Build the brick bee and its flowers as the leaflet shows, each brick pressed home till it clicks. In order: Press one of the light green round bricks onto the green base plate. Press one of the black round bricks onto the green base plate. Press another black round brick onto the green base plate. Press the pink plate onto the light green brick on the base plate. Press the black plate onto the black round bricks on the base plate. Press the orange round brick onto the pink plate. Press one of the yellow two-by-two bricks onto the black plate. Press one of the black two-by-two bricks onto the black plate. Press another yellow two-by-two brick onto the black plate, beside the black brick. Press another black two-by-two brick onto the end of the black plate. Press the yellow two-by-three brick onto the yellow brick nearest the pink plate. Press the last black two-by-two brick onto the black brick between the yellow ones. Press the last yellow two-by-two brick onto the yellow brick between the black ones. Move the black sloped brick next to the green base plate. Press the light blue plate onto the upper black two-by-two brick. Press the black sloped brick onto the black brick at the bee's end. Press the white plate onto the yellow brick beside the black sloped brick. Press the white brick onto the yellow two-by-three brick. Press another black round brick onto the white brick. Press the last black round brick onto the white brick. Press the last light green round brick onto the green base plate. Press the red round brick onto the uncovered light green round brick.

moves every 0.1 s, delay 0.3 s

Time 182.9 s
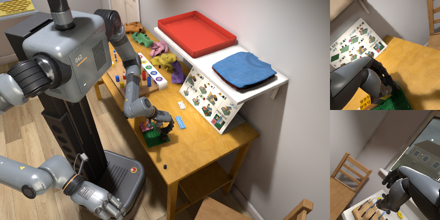C546 R458682317541588477576453455044t517516624i526577625m506577625r487540567e334639358 L498731441500600500407500462026t517473623i526431625m506431624r486457556e453682519

L499511503498500499500
L500512501
L500511500
L500507500
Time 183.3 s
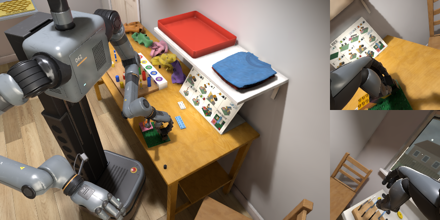C546 R458682317541588477576453455044t517516624i526577625m506577625r487540567e334639358 L497734442503600497407501463026t517473623i526431625m506431624r486457556e451681522

hold
hold
hold
hold
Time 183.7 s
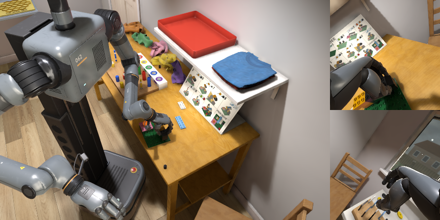C546 R458682317541588477576453455044t517516624i526577625m506577625r487540567e334639358 L497738442503600496407502463026t517473623i526431625m506431624r486457556e450681522

L499500501499500501500
L499499501498500501500
L500500501498500501500
L500501501
L499501502
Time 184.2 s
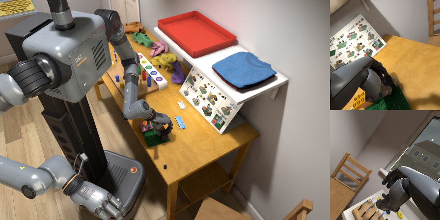C546 R458682317541588477576453455044t517516624i526577625m506577625r487540567e334639358 L497737442503600495407500463026t517473623i526431625m506431624r486457556e450681523

L499502502
L499502500
L499502498
L500502498
